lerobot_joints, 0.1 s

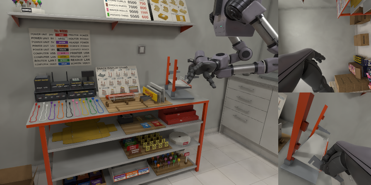R joints -43 -8 126 -45 -73 87, 177 -355 231, 7 -4 -100, 15 -99 5, 0, tips 16 41 124, 21 53 125, 5 52 125, -12 43 55, -28 40 50. L joints -48 11 128 -70 -54 31, 235 435 354, 5 86 -51, -98 -6 -21, 96, tips 15 12 123, 26 -105 124, 5 -106 125, -16 -106 122, -40 -102 103. Torso joints 717. Base. Camera 417 1299 555, 12 -95 -29, -99 -14 2
{"right_j1.pos": -43.0, "right_j2.pos": -7.6, "right_j3.pos": 126.0, "right_j4.pos": -45.3, "right_j5.pos": -73.1, "right_j6.pos": 86.5, "right_grip.pos": 0, "right_thumb_x.pos": 15.7, "right_thumb_y.pos": 40.9, "right_thumb_z.pos": 123.6, "right_index_x.pos": 21.0, "right_index_y.pos": 53.4, "right_index_z.pos": 125.3, "right_middle_x.pos": 5.0, "right_middle_y.pos": 52.3, "right_middle_z.pos": 124.9, "right_ring_x.pos": -11.8, "right_ring_y.pos": 42.6, "right_ring_z.pos": 55.3, "right_little_x.pos": -27.8, "right_little_y.pos": 40.2, "right_little_z.pos": 50.3, "left_j1.pos": -47.8, "left_j2.pos": 11.1, "left_j3.pos": 127.8, "left_j4.pos": -69.7, "left_j5.pos": -54.4, "left_j6.pos": 31.2, "left_grip.pos": 100, "left_thumb_x.pos": 15.1, "left_thumb_y.pos": 12.0, "left_thumb_z.pos": 123.1, "left_index_x.pos": 25.9, "left_index_y.pos": -105.4, "left_index_z.pos": 124.4, "left_middle_x.pos": 5.0, "left_middle_y.pos": -106.2, "left_middle_z.pos": 125.3, "left_ring_x.pos": -16.1, "left_ring_y.pos": -106.3, "left_ring_z.pos": 121.7, "left_little_x.pos": -39.7, "left_little_y.pos": -102.0, "left_little_z.pos": 103.2, "t1.pos": 716.5, "forward.pos": 0.0, "left.pos": 0.0, "turn_left.pos": 0.0}

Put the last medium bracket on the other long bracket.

{"right_j1.pos": -42.5, "right_j2.pos": -7.4, "right_j3.pos": 126.1, "right_j4.pos": -45.4, "right_j5.pos": -73.5, "right_j6.pos": 86.1, "right_grip.pos": 0, "right_thumb_x.pos": 23.7, "right_thumb_y.pos": 82.1, "right_thumb_z.pos": 97.5, "right_index_x.pos": 19.0, "right_index_y.pos": 28.5, "right_index_z.pos": 111.5, "right_middle_x.pos": 5.0, "right_middle_y.pos": 32.3, "right_middle_z.pos": 111.9, "right_ring_x.pos": -11.6, "right_ring_y.pos": 42.2, "right_ring_z.pos": 55.7, "right_little_x.pos": -27.4, "right_little_y.pos": 39.8, "right_little_z.pos": 50.5, "left_j1.pos": -47.8, "left_j2.pos": 11.1, "left_j3.pos": 127.8, "left_j4.pos": -69.8, "left_j5.pos": -54.4, "left_j6.pos": 31.2, "left_grip.pos": 100, "left_thumb_x.pos": 15.0, "left_thumb_y.pos": 12.0, "left_thumb_z.pos": 123.1, "left_index_x.pos": 25.9, "left_index_y.pos": -105.4, "left_index_z.pos": 124.4, "left_middle_x.pos": 5.0, "left_middle_y.pos": -106.2, "left_middle_z.pos": 125.3, "left_ring_x.pos": -16.1, "left_ring_y.pos": -106.3, "left_ring_z.pos": 121.7, "left_little_x.pos": -39.7, "left_little_y.pos": -102.0, "left_little_z.pos": 103.2, "t1.pos": 716.5, "forward.pos": -0.1, "left.pos": -0.1, "turn_left.pos": 0.0}
